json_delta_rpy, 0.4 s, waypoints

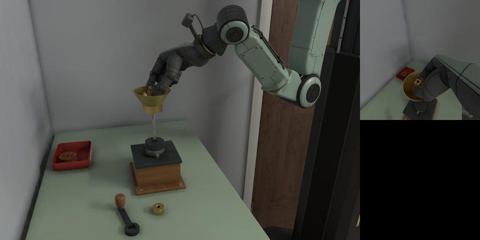R 549 -15 264, 60 10 -79, 16 -99 0, 10, tips 19 36 148, 21 75 150, 8 54 75, -14 51 68. Camera 704 761 504, -26 -89 -38, -96 28 0

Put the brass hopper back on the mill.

{"arm": {"position": {"x": -1.8, "y": 3.8, "z": -4.2}, "rotation": {"roll": 0.0, "pitch": 0.0, "yaw": 0.4}, "grip": 0.00, "thumb": {"thumb_x": 1.5, "thumb_y": 10.8, "thumb_z": -2.8}, "index": {"index_x": 1.7, "index_y": -10.6, "index_z": -2.9}, "middle": {"middle_x": 0.0, "middle_y": 0.0, "middle_z": -0.1}, "ring": {"ring_x": 0.0, "ring_y": 0.0, "ring_z": -0.1}}}
